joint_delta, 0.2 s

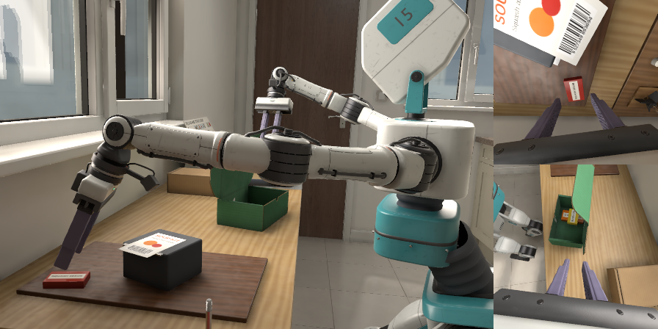R joints 109 29 -85 47 -64 105 -67, 575 -202 998, -3 41 -91, 100 5 -1, 30. L joints 100 58 -95 46 -97 73 -159, 607 629 852, 35 22 -91, -53 85 0, 71. Torso joints 203. Base. Camera -40 1168 1163, 45 -88 -16, -89 -46 3

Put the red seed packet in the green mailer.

R500501500501500500500500 L471496501490506473498500 B500500500
